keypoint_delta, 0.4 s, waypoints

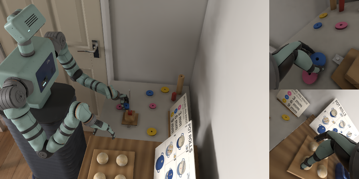R -151 1021 749, 0 100 0, 98 0 -18, 81, tips 13 -10 103, 18 89 104, 3 90 105. L -55 1247 1162, 26 94 -22, -41 -9 -91, 31, tips 13 -9 105, 13 -68 105, 5 -37 58. Base. Camera 1262, 0 69 73, 100 0 0

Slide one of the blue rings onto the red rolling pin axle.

R500500500 L501481499506502514494499487t501481497i502519497m500500497 B500500500
